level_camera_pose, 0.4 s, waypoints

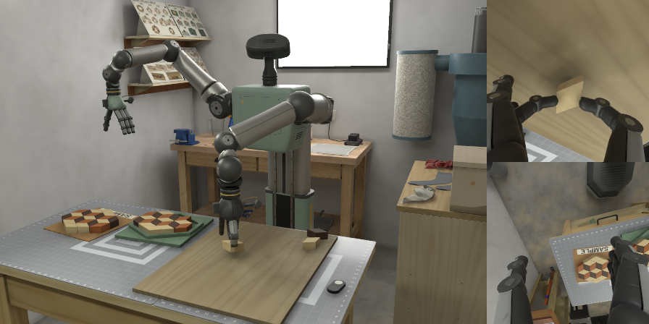R -550 297 1887, 0 100 0, 82 0 -57, 126, tips 0 -75 145, 23 74 147, 0 74 147, -23 74 147. L -47 558 1262, 1 100 0, 16 -1 -99, 29, tips 0 25 129, 23 -87 141, 0 -22 131, -23 -87 140. Base. Camera 1570, -1 23 97, 100 2 0
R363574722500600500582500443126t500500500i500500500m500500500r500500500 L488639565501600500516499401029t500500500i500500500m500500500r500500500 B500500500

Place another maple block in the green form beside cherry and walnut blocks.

L483631573500600500517500401015t500497499i500502501m500505499r500503502
